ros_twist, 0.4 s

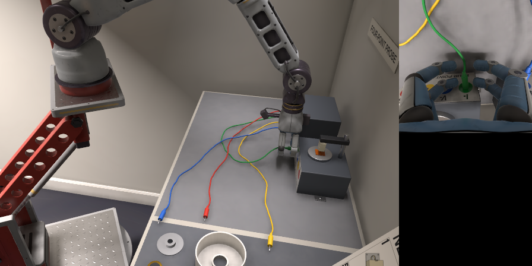R 730 -350 40, 4 -2 -100, 57 82 0, 27, tips 18 -22 131, 18 21 131, -18 21 131, -18 -22 131. Base. Camera 172 -1034 675, 30 77 -56, 94 -35 1

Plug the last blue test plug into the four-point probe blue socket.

twist: {linear: {x: -0.054, y: -0.001, z: 0.091}, angular: {x: 0.01, y: 0.02, z: -0.15}}
gripper: {position: 0.026}
thumb: {thumb_x: 0.000, thumb_y: 0.000, thumb_z: 0.000}
index: {index_x: 0.000, index_y: 0.000, index_z: 0.000}
middle: {middle_x: 0.000, middle_y: 0.000, middle_z: 0.000}
ring: {ring_x: 0.000, ring_y: 0.000, ring_z: 0.000}
cmd_vel: {linear: {x: 0.000, y: 0.000}, angular: {z: 0.000}}
